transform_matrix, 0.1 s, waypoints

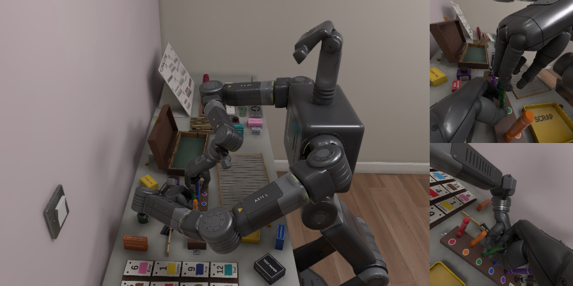R 379 45 145, 0 1 -100, 99 11 0, 6, tips 15 29 125, 17 56 123, 6 44 73, -10 40 66, -22 39 59. L 384 43 71, -74 -1 -67, -1 100 0, 0, tips 16 -36 123, 17 -58 125, 7 -45 63, -10 -43 56, -22 -42 51. Base. Camera 310 999 980, 1 -83 -56, -100 -2 2
right matrix: -0.112 0.994 -0.001 0.379 0.994 0.112 0.008 0.045 0.008 0.000 -1.000 0.145; gripper: 0.006; thumb: 0.015 0.029 0.125; index: 0.017 0.056 0.123; middle: 0.006 0.044 0.073; ring: -0.010 0.040 0.066; little: -0.022 0.039 0.059
left matrix: -0.669 -0.015 -0.743 0.384 -0.012 1.000 -0.009 0.043 0.743 0.003 -0.669 0.071; gripper: 0.000; thumb: 0.016 -0.036 0.123; index: 0.017 -0.058 0.125; middle: 0.007 -0.045 0.063; ring: -0.010 -0.043 0.056; little: -0.022 -0.042 0.051
base: 0.000 0.000 0.000

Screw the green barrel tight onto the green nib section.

right matrix: -0.116 0.993 -0.003 0.381 0.993 0.116 0.002 0.043 0.002 -0.003 -1.000 0.145; gripper: 0.014; thumb: 0.015 0.028 0.124; index: 0.014 0.072 0.126; middle: 0.006 0.044 0.075; little: -0.021 0.039 0.059
left matrix: -0.668 -0.021 -0.744 0.385 -0.013 1.000 -0.016 0.044 0.744 -0.001 -0.668 0.072; gripper: 0.001; thumb: 0.016 -0.035 0.123; index: 0.017 -0.059 0.125; middle: 0.007 -0.044 0.063; ring: -0.011 -0.043 0.056; little: -0.021 -0.041 0.052
